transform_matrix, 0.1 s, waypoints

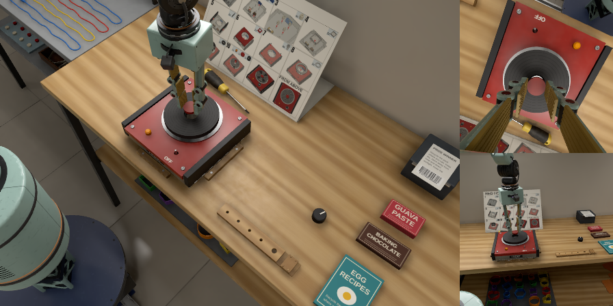R 168 -562 126, -2 -1 -100, 55 83 -2, 37. Base. Camera -534 -585 947, 54 -6 -84, -12 -99 0
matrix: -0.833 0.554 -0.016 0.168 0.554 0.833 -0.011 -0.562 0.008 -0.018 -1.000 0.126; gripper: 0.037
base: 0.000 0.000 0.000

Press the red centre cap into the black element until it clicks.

matrix: -0.832 0.555 -0.004 0.168 0.555 0.832 -0.001 -0.561 0.003 -0.003 -1.000 0.117; gripper: 0.027
